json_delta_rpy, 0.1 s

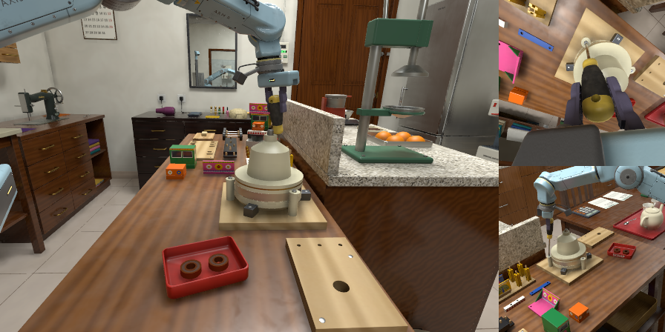R 768 -14 248, 13 -5 -99, 21 -98 8, 31. Base. Camera 323 -576 312, 53 79 -31, 84 -55 2

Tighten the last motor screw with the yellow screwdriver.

{"arm": {"position": {"x": -1.8, "y": -0.6, "z": -2.2}, "grip": 0.00}}
